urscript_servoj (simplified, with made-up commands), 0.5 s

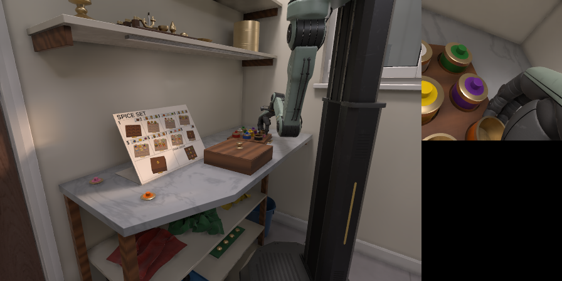R joints 93 14 100 12 -79 -18, 110 -574 49, 0 0 -100, 29 -96 0, 44, tips 20 23 149, 31 86 150, 8 87 150, -14 51 67. Torso joints 665. Base. Camera 383 941 402, 6 -96 -27, -100 -6 0
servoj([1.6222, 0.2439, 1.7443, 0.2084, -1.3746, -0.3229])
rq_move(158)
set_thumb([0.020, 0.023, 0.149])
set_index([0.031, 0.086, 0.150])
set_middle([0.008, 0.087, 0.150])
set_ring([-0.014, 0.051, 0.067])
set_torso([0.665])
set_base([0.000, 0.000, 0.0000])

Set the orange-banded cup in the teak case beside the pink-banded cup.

servoj([1.6222, 0.2560, 1.7723, 0.2063, -1.4155, -0.3139])
rq_move(150)
set_thumb([0.020, 0.021, 0.149])
set_index([0.031, 0.088, 0.150])
set_middle([0.008, 0.089, 0.150])
set_base([0.000, 0.000, 0.0004])
